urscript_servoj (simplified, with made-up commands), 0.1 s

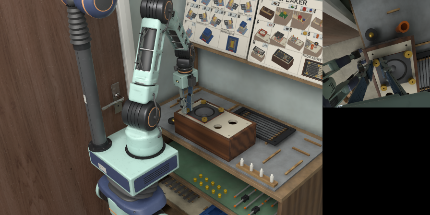R joints -16 20 8 122 -4 39 -62, 396 161 151, 0 0 -100, 100 0 0, 22. Torso joints 378. Base. Camera -675 -999 1090, 54 67 -51, 75 -65 -7
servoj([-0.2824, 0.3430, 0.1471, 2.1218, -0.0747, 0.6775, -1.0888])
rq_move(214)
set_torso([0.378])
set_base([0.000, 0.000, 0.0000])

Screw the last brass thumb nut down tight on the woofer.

servoj([-0.3660, 0.3396, 0.0532, 2.1226, -0.0273, 0.6753, -0.6855])
rq_move(222)
set_base([0.000, 0.000, -0.0002])
